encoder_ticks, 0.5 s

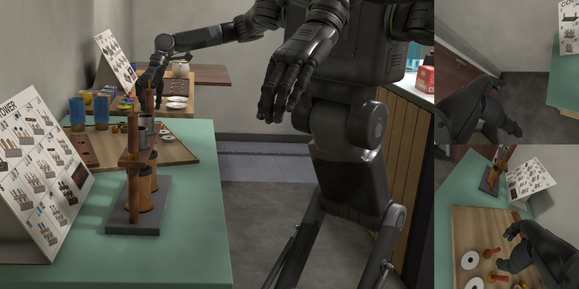R joints 110 133 -120 98 108 -58 -65, 150 -587 131, 1 0 -100, 93 36 1, 50, tips 15 14 124, 24 79 125, 7 79 125, -10 40 66, -21 39 59. L joints 114 49 -109 109 71 -66 66, 510 199 345, 0 0 -100, -100 0 0, 96, tips 15 12 123, 21 -106 124, 4 -106 125, -13 -107 122, -28 -104 102. Torso joints 378. Base. Camera 1139 633 528, -70 -65 -31, -69 72 4
3305,3567,685,3159,3279,1393,1303,50,15,14,124,24,79,125,7,79,125,-10,40,66,-21,39,59,3342,2602,806,3286,2852,1299,2798,96,15,12,123,21,-106,124,4,-106,125,-13,-107,122,-28,-104,102,378,0,0,2048

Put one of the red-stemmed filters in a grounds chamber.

3306,3563,683,3159,3279,1395,1306,50,15,14,124,24,79,125,6,79,125,-10,40,66,-21,39,59,3342,2602,806,3286,2852,1299,2798,96,15,12,123,21,-106,124,4,-106,125,-13,-107,122,-28,-104,102,378,0,0,2048
